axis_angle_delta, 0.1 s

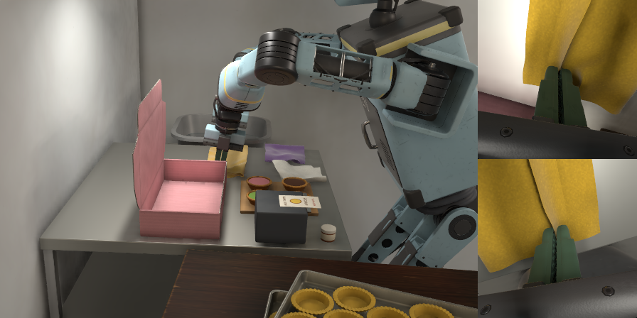R 511 -195 16, 17 0 -99, 99 -1 17, 2. L 519 26 17, 16 -1 -99, -99 2 -16, 2. Base. Camera 458 1451 580, 0 -94 -35, -100 -1 3

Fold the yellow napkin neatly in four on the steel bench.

right position: 0.1 0.1 -0.2; rotation: 0.00 1.00 0.00 4.1; gripper: 0.0
left position: 0.1 0.0 -0.2; rotation: 0.00 1.00 0.00 4.1; gripper: 0.0
